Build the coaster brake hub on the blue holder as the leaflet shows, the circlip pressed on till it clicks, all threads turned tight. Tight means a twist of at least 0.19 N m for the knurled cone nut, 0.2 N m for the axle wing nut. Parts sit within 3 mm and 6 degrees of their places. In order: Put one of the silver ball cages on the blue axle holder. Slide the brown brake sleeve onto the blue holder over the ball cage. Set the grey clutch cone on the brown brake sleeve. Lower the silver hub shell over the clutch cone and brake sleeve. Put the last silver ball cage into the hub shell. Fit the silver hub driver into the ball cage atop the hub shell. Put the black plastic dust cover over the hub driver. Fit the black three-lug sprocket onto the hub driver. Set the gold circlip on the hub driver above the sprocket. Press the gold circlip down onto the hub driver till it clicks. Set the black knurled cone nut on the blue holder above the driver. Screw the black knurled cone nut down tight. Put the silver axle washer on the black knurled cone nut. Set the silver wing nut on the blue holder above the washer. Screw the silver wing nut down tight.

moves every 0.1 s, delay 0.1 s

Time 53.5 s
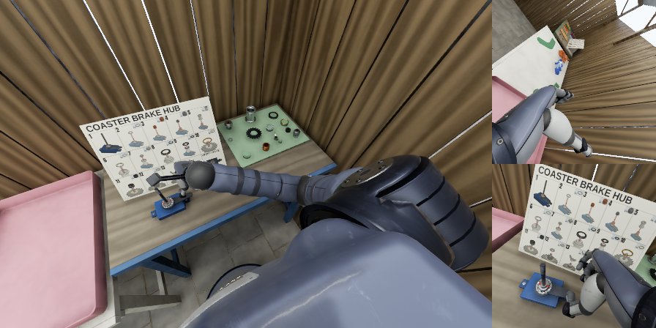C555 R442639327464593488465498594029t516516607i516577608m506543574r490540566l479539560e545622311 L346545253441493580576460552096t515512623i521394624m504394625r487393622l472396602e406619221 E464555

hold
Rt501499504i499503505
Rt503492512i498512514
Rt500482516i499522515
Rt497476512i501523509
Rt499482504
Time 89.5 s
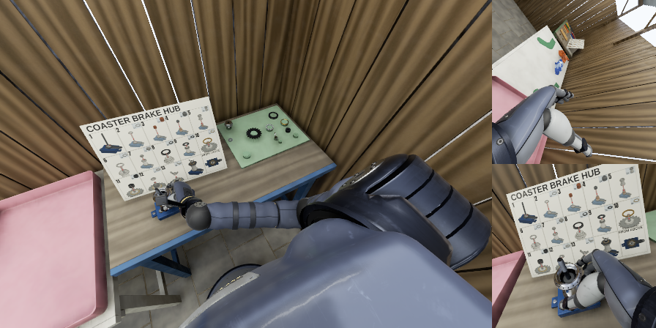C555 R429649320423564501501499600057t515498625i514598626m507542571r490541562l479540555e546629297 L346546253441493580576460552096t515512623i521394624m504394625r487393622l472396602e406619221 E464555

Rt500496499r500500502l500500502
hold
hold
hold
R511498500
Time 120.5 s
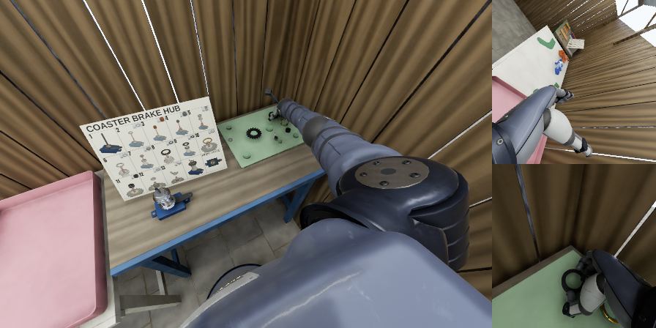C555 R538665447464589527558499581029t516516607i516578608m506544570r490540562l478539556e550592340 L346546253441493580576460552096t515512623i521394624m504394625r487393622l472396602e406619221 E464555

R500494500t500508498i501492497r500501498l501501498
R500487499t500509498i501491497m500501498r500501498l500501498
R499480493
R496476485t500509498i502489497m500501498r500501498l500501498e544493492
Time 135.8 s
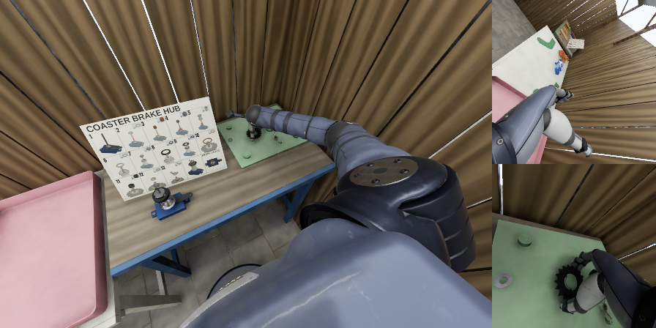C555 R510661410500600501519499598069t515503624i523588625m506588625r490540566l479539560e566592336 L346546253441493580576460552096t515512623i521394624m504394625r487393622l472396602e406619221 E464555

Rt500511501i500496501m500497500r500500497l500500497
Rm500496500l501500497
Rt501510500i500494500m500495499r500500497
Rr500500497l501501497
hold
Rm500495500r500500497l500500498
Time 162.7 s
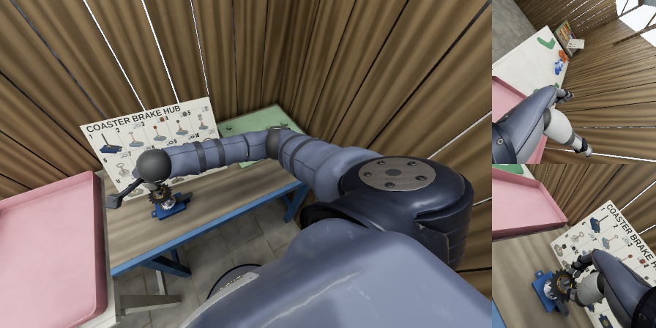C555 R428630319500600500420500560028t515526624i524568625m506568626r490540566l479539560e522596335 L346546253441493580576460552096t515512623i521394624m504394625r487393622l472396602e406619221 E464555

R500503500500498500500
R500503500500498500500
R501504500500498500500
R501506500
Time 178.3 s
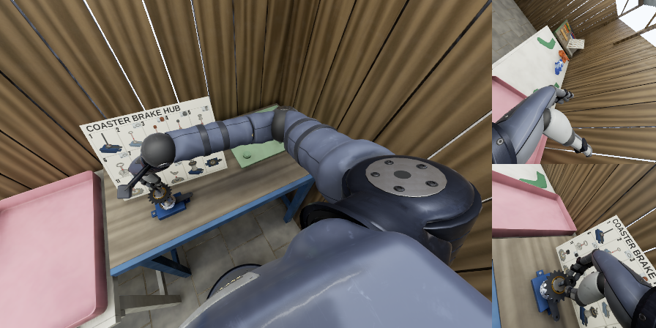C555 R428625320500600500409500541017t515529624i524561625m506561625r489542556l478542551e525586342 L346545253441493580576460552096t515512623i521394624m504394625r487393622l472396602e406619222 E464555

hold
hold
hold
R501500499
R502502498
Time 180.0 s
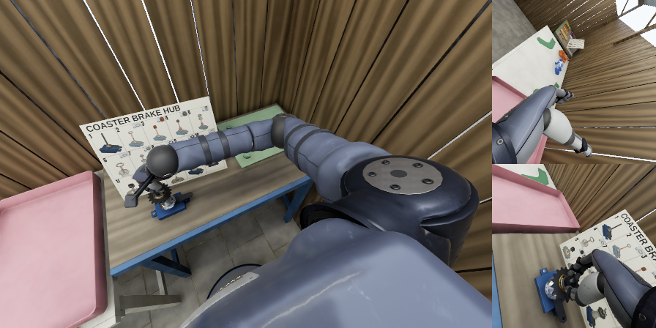C555 R428633319500600500409500541017t514529624i524562625m506561625r490543556l478542551e525590340 L346545253441493580576460552096t515512623i521394624m504394625r487393622l472396602e406619221 E464555

R501500500500509500500t502531487i497483493m500486493e495501498
R501500500500520500500t504539481i497478491m499481490
R501501500500532500500t505540481
R501500500500542500500t507540480i495478490m498479489e471514481
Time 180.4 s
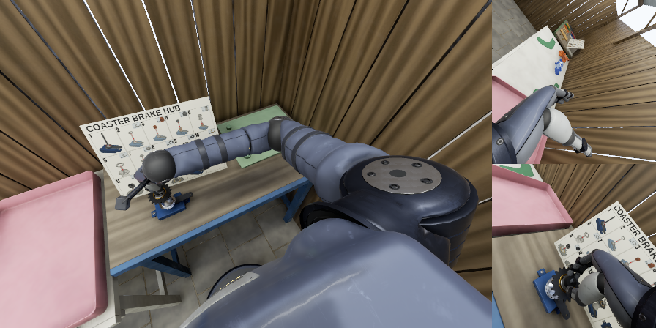C555 R428633319500600500419500559015t512530624i527559625m506561625r490543556l478542551e523591339 L346546253441493580576460552096t515512623i521394624m504394625r487393622l472396602e406619221 E464555

R500500500500545500500i492480491
R499500500500544499500t509529488i491484493m499483492
R499499498500536499500t505510498i495495499m496492497
R500500498500526500500t505498501i500503500m495500500e479505484
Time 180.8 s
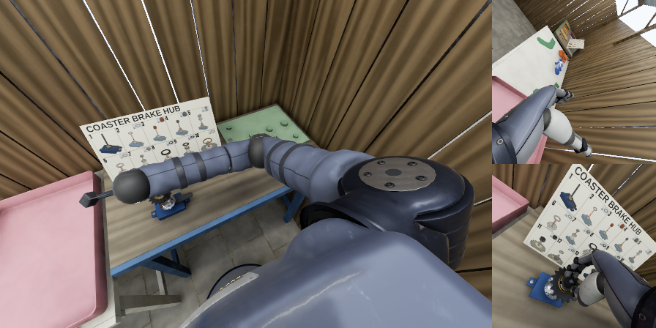C555 R428634319500600500472500596011t504533622i528557624m509561626r490543556l478542551e510598329 L346546253441493580576460552096t515512623i521394624m504394625r487393622l472396602e406619221 E464555

R501502498500514500500t505497501i502502500m498502500
R500503497t504497500i502503499m499504499
R499503499t502496500i501504500m499504500
R499501502t504488501i499514500m500512500r500498503l500499504
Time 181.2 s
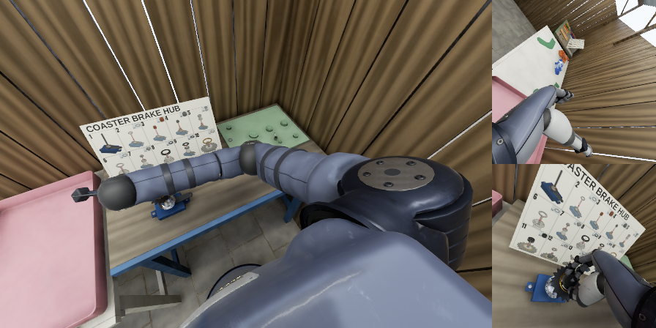C555 R428634318500600500489500599019t509529623i530562624m506564625r490543556l478542551e504599325 L346546253441493580576460552096t515512623i521394624m504394625r487393622l472396602e406619221 E464555

R499500503t504485501i497518501m500516500r500499503l500499503
R499500504t505489501i495514501m501513500r500498507l501498506
R500499508i496506500r500500504l500499503
R499499512i497501500m501501500r500500504l500500503
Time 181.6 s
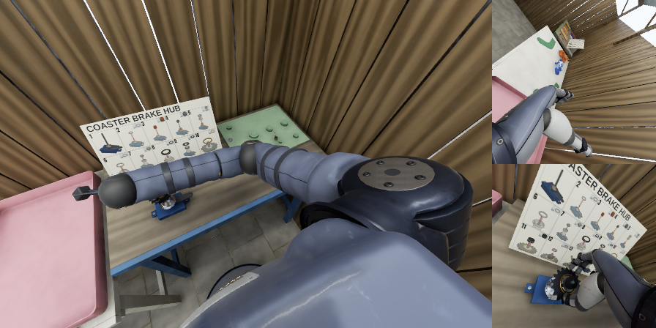C555 R428634320500600500489500599049t514515624i526579625m506580625r490541561l478540556e505599325 L346546253441493580576460552096t515512623i521394624m504394625r487393622l472396602e406619221 E464555

R494500510500498500500i498500500r500500502l500500502
R491500507500496500500m500499500r500500502
R490500508500495500500t502503500
R492500510500495500500t503506500r500499501l501500501
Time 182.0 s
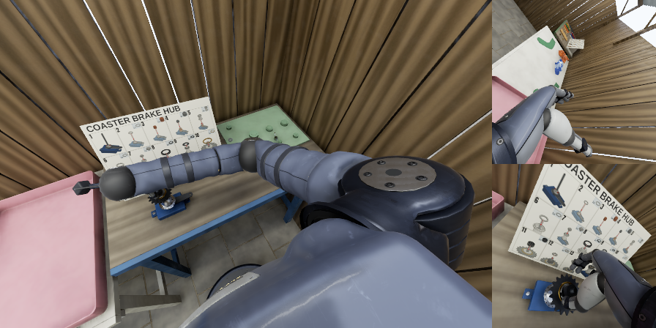C555 R425634324500600500485500599056t513509624i524579625m506580625r490541564l478539558e504598327 L346546253441493580576460552096t515512623i521394624m504394625r487393622l472396602e406619222 E464555

R495500512500495500500t503509500r500499501
R500500513500495500500t501511500
R505500512501495500500t498512500r500500501
R508500510501495500500t494512499
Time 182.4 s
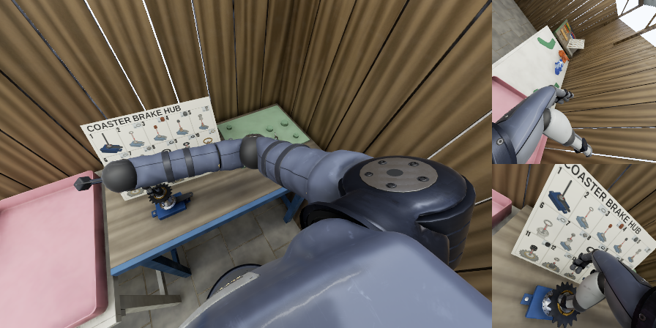C555 R424634328500600500477500597054t522511625i524579625m506579625r490540565l479539559e506596328 L346546253441493580576460552096t515512623i521394624m504394625r487393622l472396602e407619222 E464555

R511501505500495500500t491508499
R513501502500494500500
R513501496500494500500t486499500
R511503491500494499500t487493500e509500505
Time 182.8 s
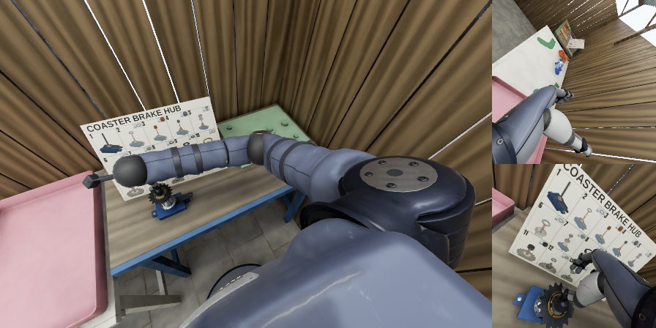C555 R427634330500600500471500596038t518526623i524579625m506579625r490540566l479540559e510596330 L346546253441493580576460552096t515512623i521394624m504394625r487393622l472396602e407619221 E464555

R505502488500494499500t492490501
R498501487500494500500t497489501
R494501489500494500500t501492501
R492500491500494500500t504494501
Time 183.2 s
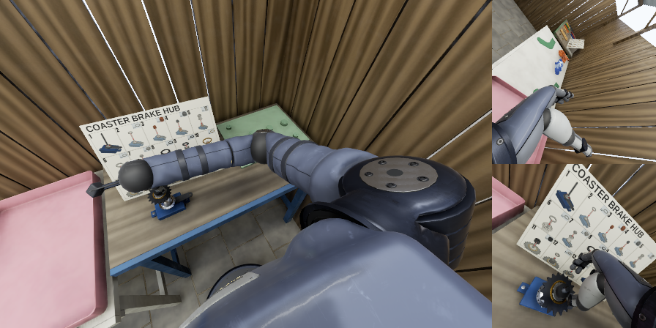C555 R428634325500600500463500593048t506516624i524579625m506579625r490540566l479540559e512596332 L346545253441493580576460552096t515512623i521394624m504394625r487393622l472396602e406619222 E464555

R490499494500495500500t507497501
R489499498500495500500t508500501
R489500502500495500500t508503500
R489500506500495501500t508506500
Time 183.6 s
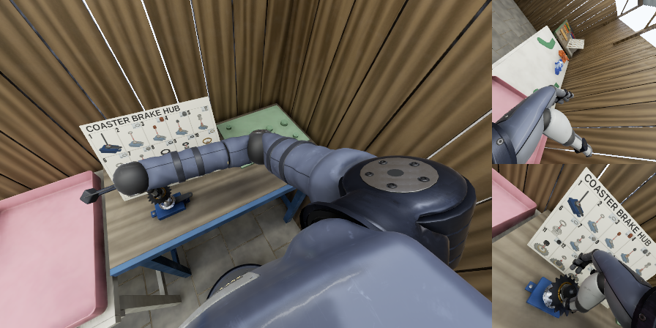C555 R424634323501600500455500589057t511507624i524579625m506579625r490540566l479540559e510596331 L346545253441493580576460552096t515512623i521394624m504394625r487393622l472396602e406619222 E464555

R492499510500495501500t506509500
R496499512500496500500t503510500
R501500512500496500500t499510500
R506500511500495500500t496509499
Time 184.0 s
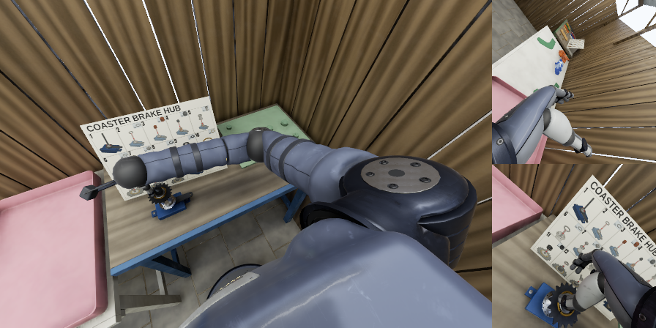C555 R421634326500600500448500586054t522511625i524579625m506579625r490540566l479540559e510594332 L346546253441493580576460552096t515512623i521394624m504394625r487393622l472396602e406619222 E464555

R509500509500495500500t493508499
R512501506501495500500
R513502501500494500500t489498500
R513503496500494499500t487493501
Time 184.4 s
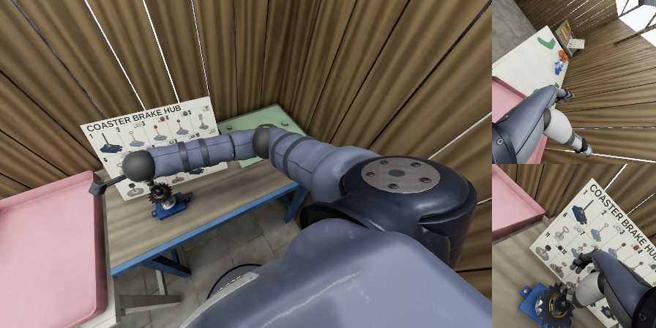C555 R423633328499600500442499582039t525526623i524579625m506579625r490540566l479540559e514594334 L346546253441493580576460552096t515512623i521394624m504394625r487393622l472396602e407619221 E464555

R512505492500494499500t485488501
R508505488500494499500t489484501e506500502
R502504486500494500500t495480502e501499501
R495501487501494500500t501485501
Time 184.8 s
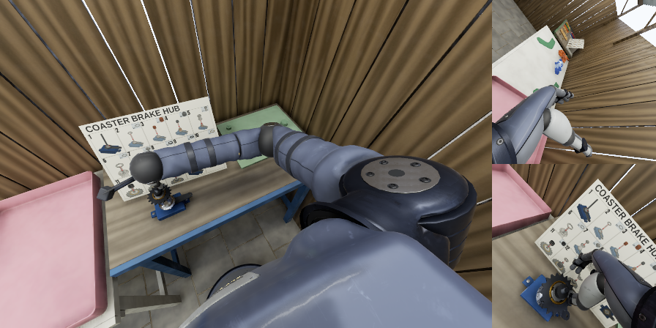C555 R426634324500600500436500576046t507518623i524579625m506579625r490540566l479540559e517593335 L346545253441493580576460552096t515512623i521394624m504394625r487393622l472396602e406619221 E464555

R491500491500495500500t504491501
R490500495500495500500t505497501
R490500499500495500500t506503501
R490499502500495500500t506506500
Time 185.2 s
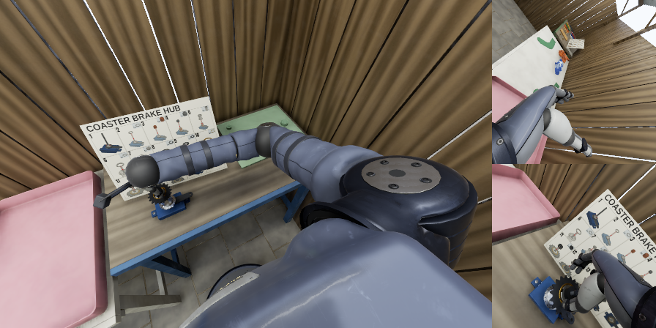C555 R422634321500600500429500571059t511505624i524579625m506579625r490540566l479540559e515593335 L346546253441493580576460552096t515512623i521394624m504394625r487393622l472396602e406619222 E464555

R492499506500495500500t505509500
R493499509500495501500t503512500
R497500512500495501500t500513500
R501500513500495500500t497514499
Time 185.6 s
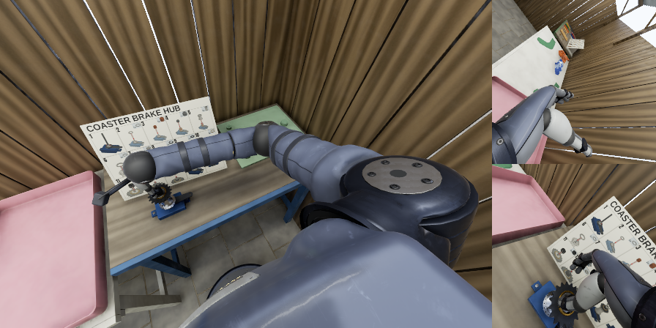C555 R419634323500600500424500565057t521507625i524579625m506579625r490540566l479540559e514592336 L346545253441493580576460552096t515512623i521394624m504394625r487393622l472396602e406619222 E464555

R506500512501495500500t493511499
R510500510501495500500t490509499
R513500507500495499500t489504500
R514502502500494499500t486496500
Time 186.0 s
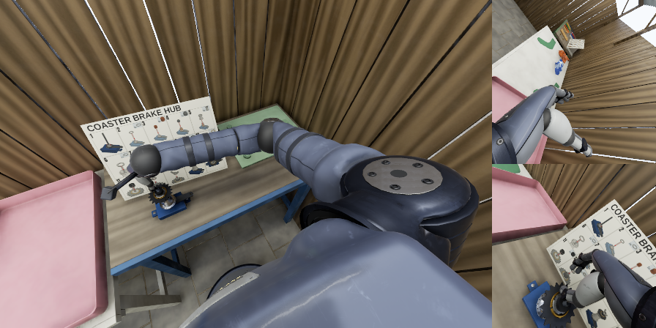C555 R420633326499600500420499559039t525526623i524579625m506579625r490540566l479540559e518591337 L346546253441493580576460552096t515512623i521394624m504394625r487393622l472396602e407619222 E464555

R514505497500494500500t485491500 L503499502
R511506492500494500500t488486501 L502499501
R506503488500494500500t493481502
R501502485500494500500t500482502
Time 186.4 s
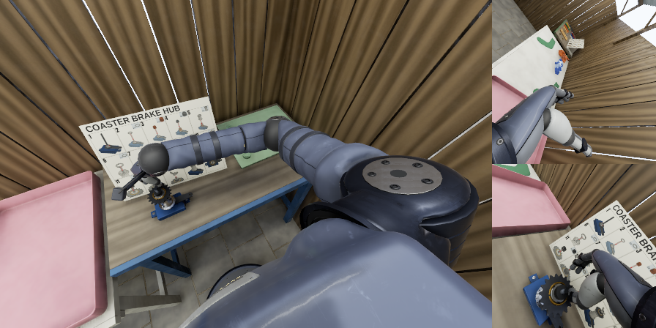C555 R424634324500600500415500553042t507522623i524579625m506579625r490540566l479540559e521591338 L346545253441493580576460552096t515512623i521394624m504394625r487393622l472396602e406619221 E464555

R495500487500495500500t504489501
R492500491500495500500t506494501
R490500496500495500500t506499500e492495500
R490499500500495500500t506503500
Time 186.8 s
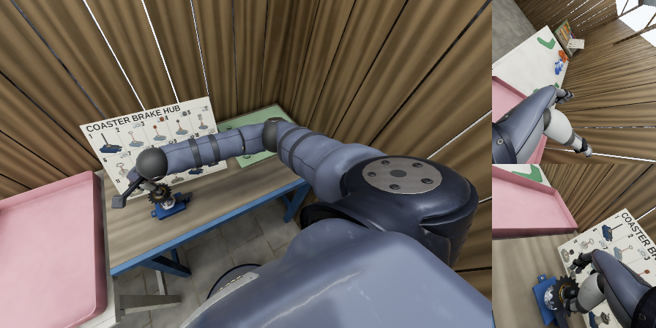C555 R422634319500600500411500545059t510506624i524579625m506579625r490540566l479540559e520591338 L346546254441493580576460552096t515512623i521394624m504394625r487393622l472396602e406619222 E464555

R490499503500495500500t505507500
R491499506500495500500t504511501
R493499509500495500500t501514500
R497500512500495501500t498516500
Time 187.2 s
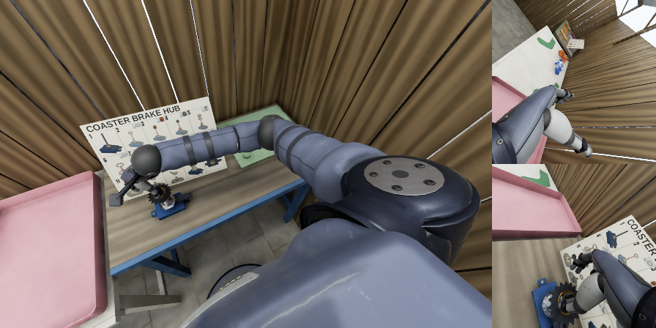C555 R418634320500600500408500538062t520503624i524579625m506579625r490540566l479540559e517589339 L346545254441493580576460552096t515512623i521394624m504394625r487393622l472396602e406619222 E464555

R502500513501495500500t494516499
R507501513501495500500t491511499
R510501511501495500500t490508500
R513501507500494499500t487500501
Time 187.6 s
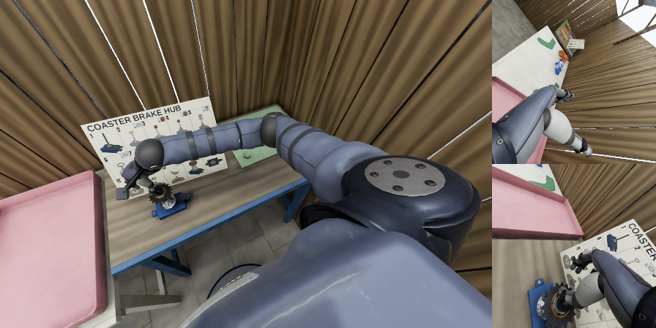C555 R418634323499600500405499531041t527523623i524579625m506579625r490540566l479540559e519588340 L346546254441493580576460552096t515512623i521394624m504394625r487393622l472396602e407619222 E464555

R515503504500494499500t485495501
R515505501500494500500t482489501 L503499503
R513507497500494500500t481483501
R511507496500495499500t481476501
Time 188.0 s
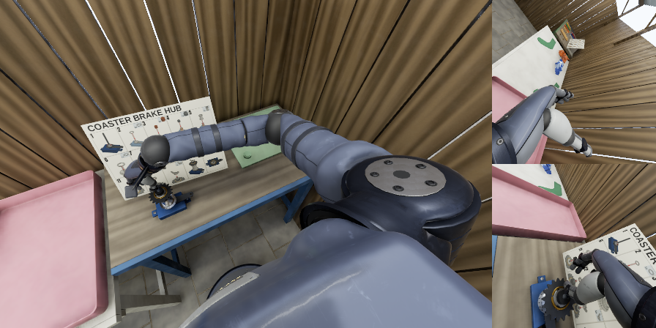C555 R421633321499600500403499523029t521536622i524579625m506579625r490540566l479540559e523587341 L346546254441493580576460552096t515512623i521394624m504394625r487393622l472396602e407619222 E464555

R511507499t483470501
Rt486465501
Rt488461500
R512507505t489457499
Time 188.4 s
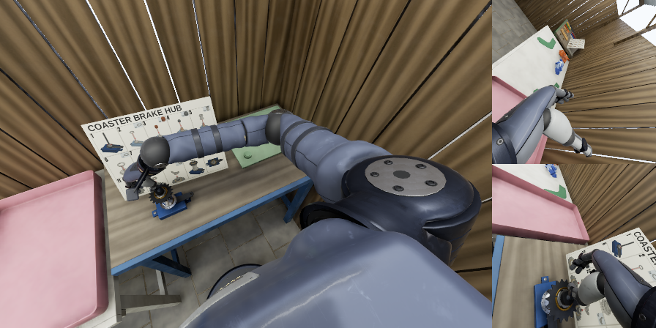C555 R422632319499600500402499520029t512535621i524579625m506579625r490540566l479540559e524587341 L346546254441493580576460552096t515512623i521394624m504394625r487393622l472396602e408619222 E464555

R513508504500500499500t491454498 L505497501
R513509502500498499500t492455498
R512510498500497499500t493457498
R510511496500496499500t496459498
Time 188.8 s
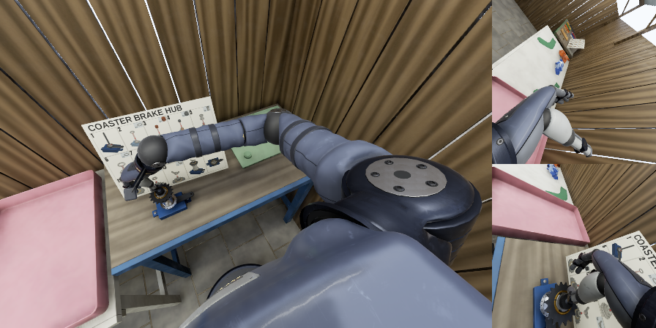C555 R421632319499600500402499517036t510528622i524579625m506579625r490540566l479540559e523586341 L346546253441493580575460552096t515512623i521394624m504394625r487393622l472396602e408619222 E464555

R507511496500495499500t500461498
R504510499500495500500t505465499
R502510502499496500500t508470499
R503509504499496500500t510476499
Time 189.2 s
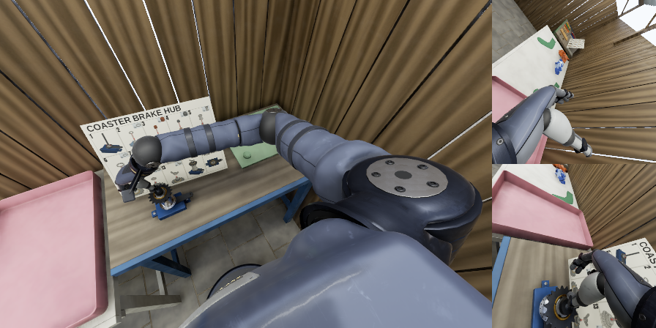C555 R417632317499600501400499509045t507520623i524579625m506579625r490540566l479540559e519586340 L346546253441493580576460552096t515512623i521394624m504394625r487393622l472396602e407619222 E464555

R504509507499496500500t510481499
R505509510500495500500t508486499 L501499501
R508509511500495500500t506488499
R511509510500495500500t501489499
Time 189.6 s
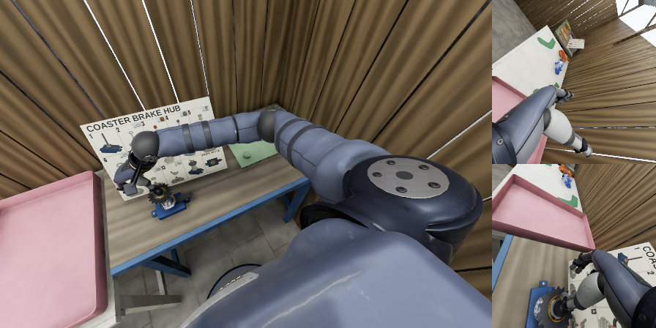C555 R416632319500600500400500502050t521514623i524579625m506579625r490540566l479540559e518584341 L346546253441493580576460552096t515512623i521394624m504394625r487393622l472396602e407619222 E464555

R515509509500496500500t497488499e514498505
R518509506500495500500t494486500 L503499503
R519510504500495500500t492484500
R519510501500495500500t490480501
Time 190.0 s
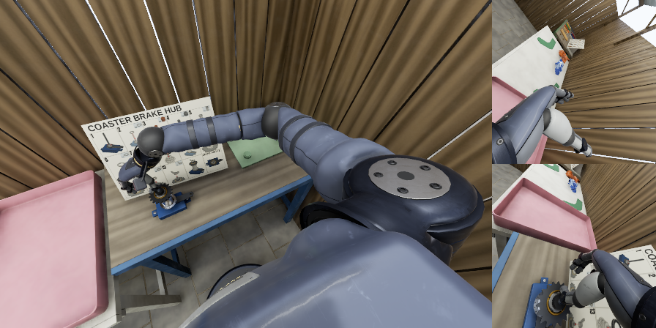C555 R419632320500600500400500495040t525525620i524579625m506579625r490540566l479540559e521583343 L346546254441493580576460552096t515512623i521394624m504394625r487393622l472396602e407619222 E464555

R518510498500494500500t489478501
R516511496500494500500t488477502
R512512495500495499500t488477501
R502510495500494500500t489485501
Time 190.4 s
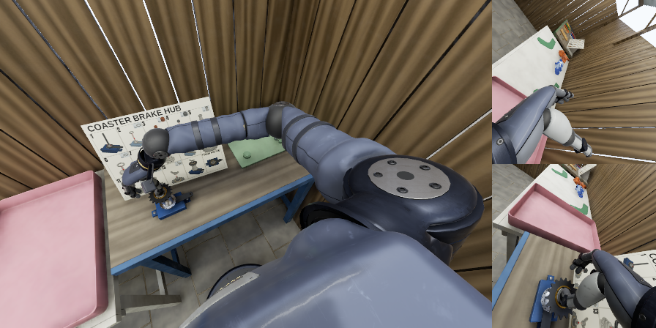C555 R422632317500600500401500487046t518519620i524579625m506579625r490540566l479540559e523583344 L346546254441493580576460552096t515512623i521394624m504394625r487393622l472396602e406619222 E464555

R496510495500494500500
R493510496500495500500t496492501
R492510499500495500500t498496501 L498501500
R493510504499494500500t500501501
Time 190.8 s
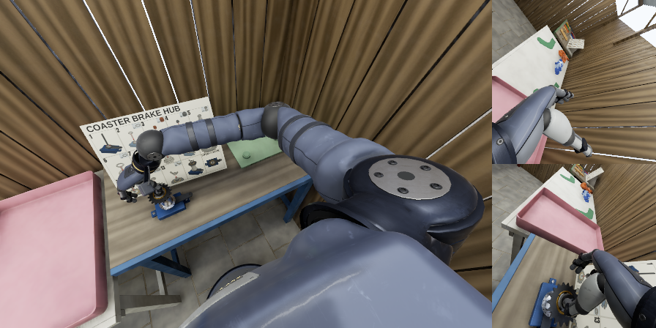C555 R419632314501600501402501479059t510505621i524579625m506579625r490540566l479540559e520582343 L346546254441493580576460552096t515512623i521394624m504394625r487393622l472396602e406619222 E464555

R493510508499494501500t501505501
R494510510499495502500t499507500
R497510512499495502500t495509500
R500511513499494502500t492510500
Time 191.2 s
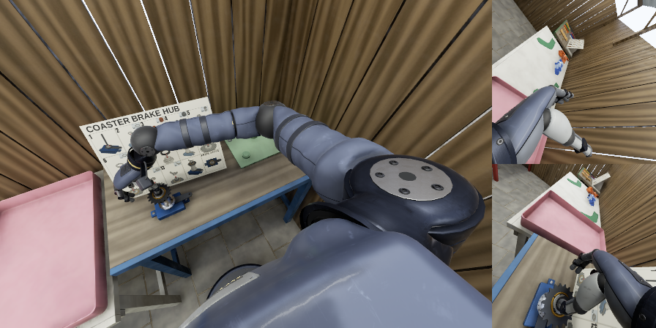C555 R417632316502600500404502472062t520502623i524579625m506579625r490540566l479540559e515581343 L346545253441492580576460552096t515512623i521394624m504394625r487393622l472396602e405619222 E464555

R503511513499494502500t488511500 L497502504
R506511512500494502500t486511500
R509511510500494502500t485510500
R510512507499494502500t483510500 L497501505
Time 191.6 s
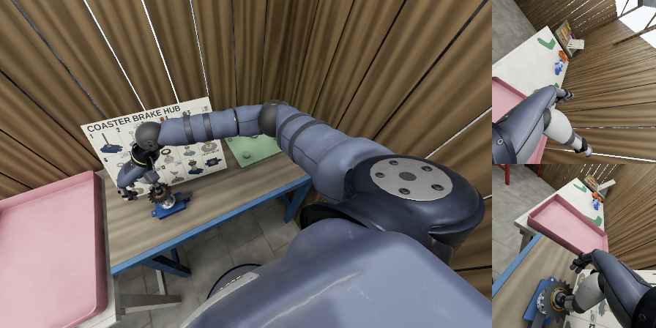C555 R420632318501600501407501465053t525511623i524579625m506579625r490540566l479540559e518581344 L346545254441492580576460552096t515512623i521394624m504394625r487393622l472396602e406619223 E464555

R509512503499493501500t482507499
R507512499500493501500t480505499
R504512497500494501500t481502499
R500512495499494501500t483501499
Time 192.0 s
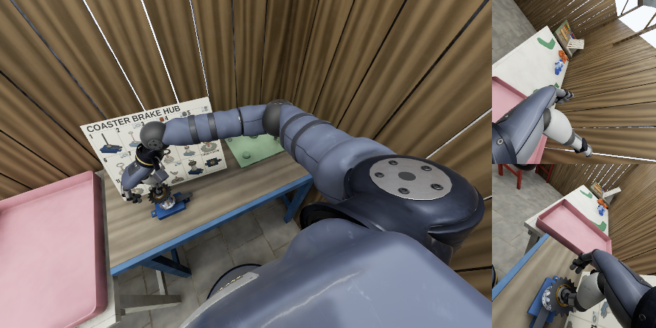C555 R423632315500600501410501457045t516519623i524579625m506579625r490540566l479540559e520581344 L346545254441493580576460552096t515512623i521394624m504394625r487393622l472396602e405619222 E464555

R496512495499494501500t486500499
R493512497500494501500t489502499
R491512499499494501500t492504500
R489511502499494501500t493507500
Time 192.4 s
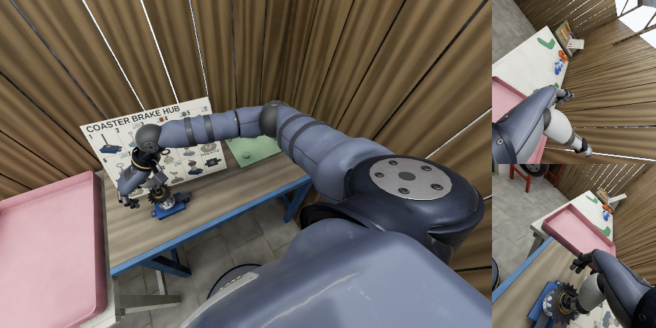C555 R421632312501600501413501450054t509510623i524579625m506579625r490540566l479540559e518582343 L346545254441492580576460552096t515512623i521394624m504394625r487393622l472396602e405619222 E464555

R489511506499494501500t494512500
R491511510499493501500t493515499e495503497
R493511513499493502500t491519499e498503498
R496511515499493502500t488522498e501506498
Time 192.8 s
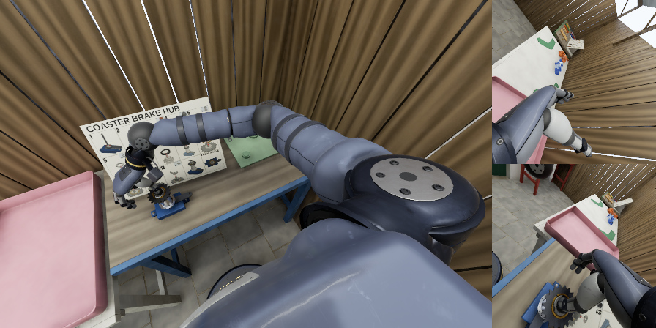C555 R419631313502600501417502444060t519504624i524579625m506579625r490540566l479540559e513581342 L346545254441492580576460552096t515512623i521394624m504394625r487393622l472396602e405619223 E464555

R499512516498493502500t484523498e504506499
R502512515498493502500t481522497
R504513514499493502500t479521497
R505513510499493502500t478517496
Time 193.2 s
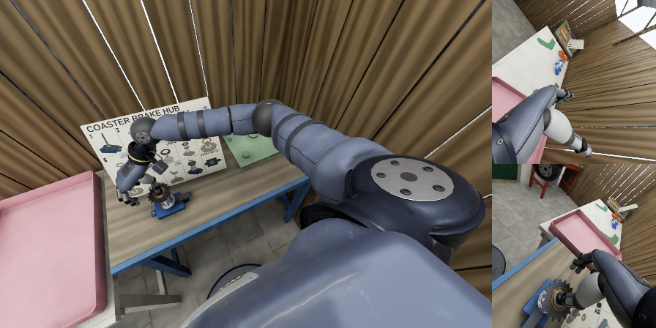C555 R420631315502600501422502438048t524516625i524579625m506579625r490540566l479540559e513580343 L346545254441492580576460552096t515512623i521394624m504394625r487393622l472396602e405619223 E464555

R506513506499493502500t476513496
R505513501498493502500t477508496
R503512497498493502500t479504497
R500512495499493501500t482501498
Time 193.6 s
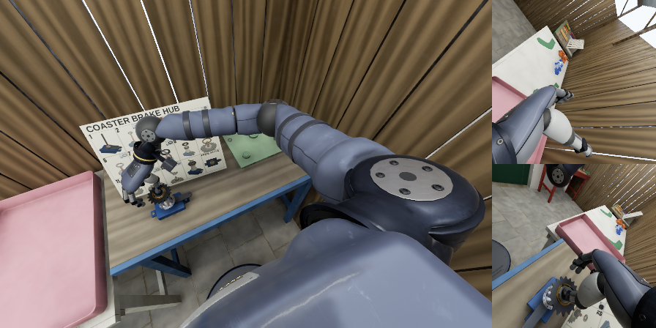C555 R424631314501600501427501432040t515525623i524579625m506579625r490540566l479540559e517581343 L346545254441492580576460552096t515512623i521394624m504394625r487393622l472396602e405619222 E464555

R497512493499493501500t484500499
R494512493499493501500t487499499
R491512495499494501500t490501499
R488512498498494501500t492504499
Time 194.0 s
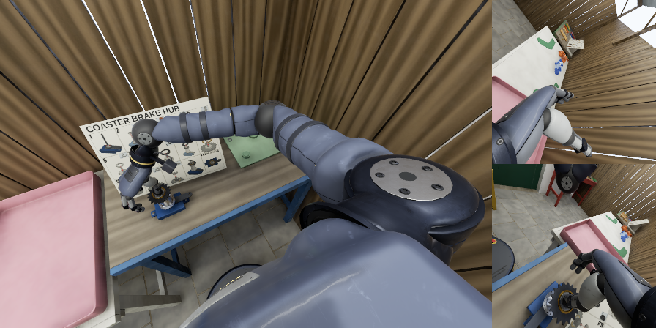C555 R424631310501600501433502426050t508514624i524579625m506579625r490540566l479540559e515581342 L346545254441492580576460552096t515512623i521394624m504394625r487393622l472396602e405619222 E464555

R487512502498493501500t493508499
R488512506498493501500t492511499
R489512510498493501500t490515499
R492512513498493502500t487517498
